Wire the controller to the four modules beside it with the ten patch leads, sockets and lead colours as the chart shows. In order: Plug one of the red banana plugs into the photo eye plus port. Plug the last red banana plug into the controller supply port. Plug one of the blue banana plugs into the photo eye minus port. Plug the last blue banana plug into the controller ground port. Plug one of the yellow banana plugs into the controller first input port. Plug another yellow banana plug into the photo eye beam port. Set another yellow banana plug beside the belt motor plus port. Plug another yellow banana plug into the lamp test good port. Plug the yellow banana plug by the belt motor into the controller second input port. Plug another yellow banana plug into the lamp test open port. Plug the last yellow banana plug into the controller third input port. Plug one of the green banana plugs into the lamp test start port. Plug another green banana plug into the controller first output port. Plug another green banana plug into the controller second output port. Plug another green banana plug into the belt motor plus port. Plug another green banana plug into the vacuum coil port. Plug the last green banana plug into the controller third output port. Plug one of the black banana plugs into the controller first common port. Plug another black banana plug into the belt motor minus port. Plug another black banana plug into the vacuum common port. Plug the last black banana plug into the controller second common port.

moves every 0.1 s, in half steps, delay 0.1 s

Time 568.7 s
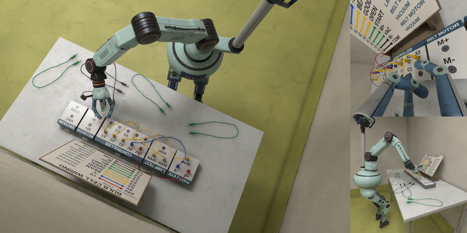C572 R448846357514554417485584552033t500528602i520511647m481511647e496751420

R595462489526480522500
R597472483526480522500
R595480483526480522500
R593484485527480524500
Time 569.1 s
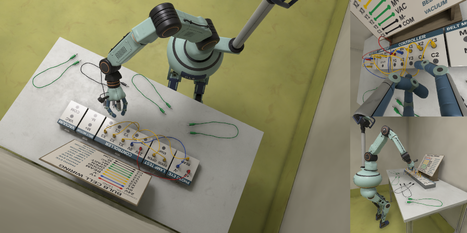C572 R468839355513571430463569563033t500528602i520511647m481511647e514734418

R590488485524480524500
R589492483524480524500
R588494485526480522500
R588494485526480522500
